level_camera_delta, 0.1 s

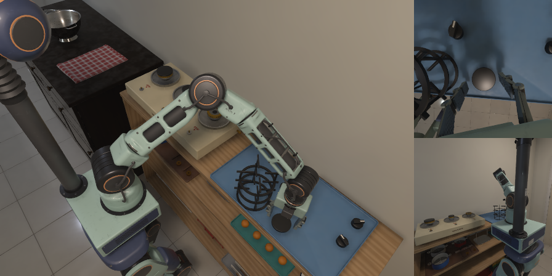R 275 929 431, 4 100 8, 87 1 -49, 84. Base. Camera 980, 1 76 65, 100 -1 0

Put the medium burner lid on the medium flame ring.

R500517499500500500500 B500500500
